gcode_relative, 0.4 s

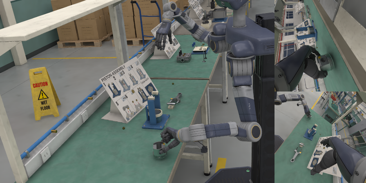R 394 -299 353, 0 0 -100, 50 87 0, 96, tips 15 -12 123, 21 106 124, 4 106 125, -13 107 122, -28 104 102. L 487 354 49, 82 -3 -58, 4 100 0, 40, tips 16 -9 124, 15 -83 125, 6 -44 64, -10 -40 58, -21 -40 52. Base. Camera 466 1600 874, 7 -92 -39, -99 -2 -13

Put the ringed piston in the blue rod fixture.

T1 G91 G1 X0.1 Y0.3 Z0.1
T2 G91 G1 X-12.5 Y-52.9 Z24.4 A0.1 B0.2 C-2.9 S25.1
T2 M100 (middle) 0.0 -1.0 -1.5
T2 M100 (ring) 0.1 -0.8 -1.0
